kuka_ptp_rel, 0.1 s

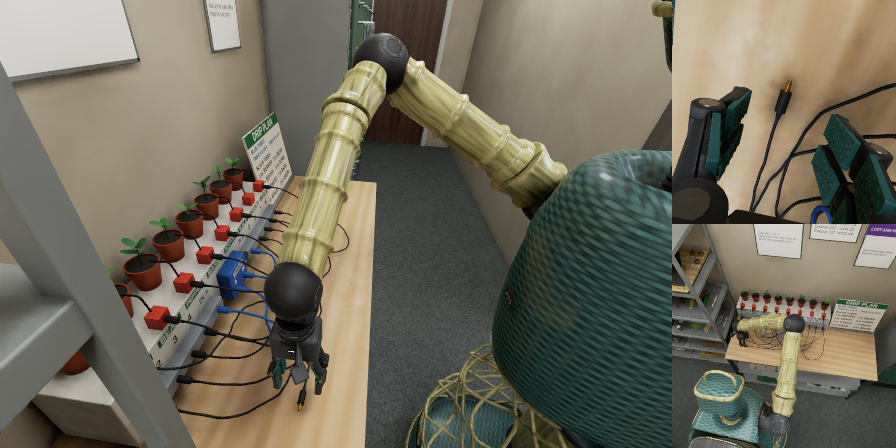R joints 123 3 56 106 -60 -55 -10, 596 176 81, -1 -1 -100, 100 5 -1, 66. Torso joints 562. Base. Camera 488 494 652, 13 -82 -55, -98 -17 3

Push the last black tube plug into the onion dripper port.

PTP_REL {A1 -0.13, A2 -0.11, A3 -0.17, A4 -0.06, A5 -0.09, A6 0.18, A7 0.01}
